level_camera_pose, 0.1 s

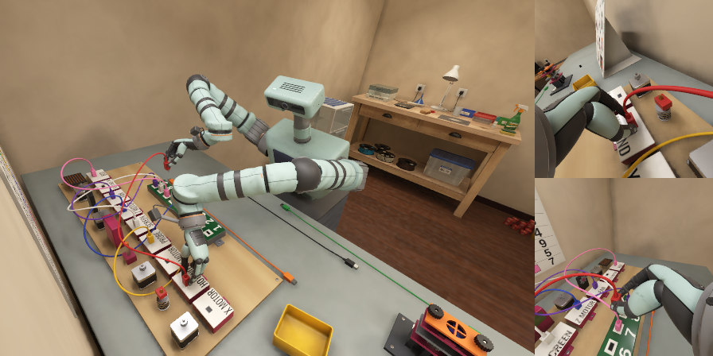R -279 398 701, -47 71 -53, -75 0 66, 5, tips 13 27 104, 14 50 105, 6 38 53. L -128 513 366, -23 93 -30, -76 2 65, 6, tips 12 -26 104, 13 -50 106, 6 -38 52. Base. Camera 565, 6 51 86, 99 -12 0
R430600425453571447425500566005t500500500i500500500m500500500 L468628342477593470424502565006t500500500i500500500m500500500 B500500500

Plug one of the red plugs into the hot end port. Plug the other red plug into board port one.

R430600425453571447425500566000t501514495i502485494 L468628342477593470424502565003i500501500m500500501
